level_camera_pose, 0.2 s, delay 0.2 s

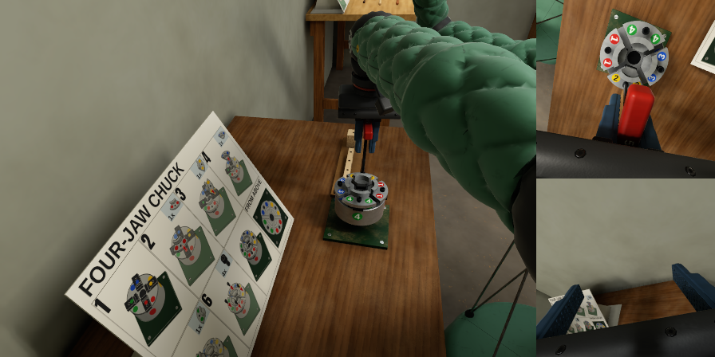R 175 108 996, -94 29 -15, -3 37 93, 110. L 161 421 630, 0 100 1, -99 0 17, 15. Camera 1416, -5 61 79, 100 8 0
R544527499406529485497537593110 L540605407500600501401500517015

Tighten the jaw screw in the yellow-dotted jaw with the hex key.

L541605407501600500453500588000
